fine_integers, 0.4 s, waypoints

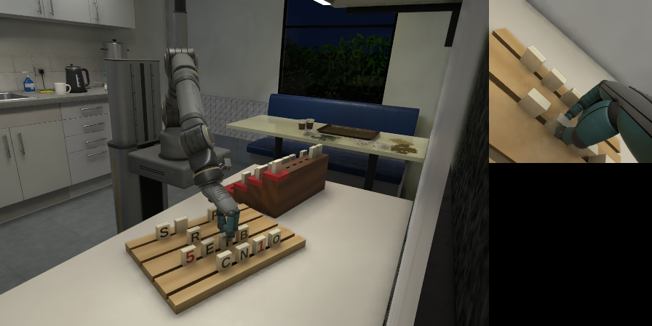R 512 -337 902, 0 0 -100, 93 -36 0, 3, tips 13 28 104, 13 49 105, 6 37 60. Base. Camera 848 -833 1274, -49 81 -32, 85 52 4
51164,-33681,90175,-25938,-17711,23,261,1268,2801,10415,1318,4943,10534,570,3702,6048,0,0,0

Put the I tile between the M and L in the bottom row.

51143,-33690,90763,-25934,-17714,25,0,1368,3219,10322,1417,4529,10451,572,3705,5564,1,-11,-1
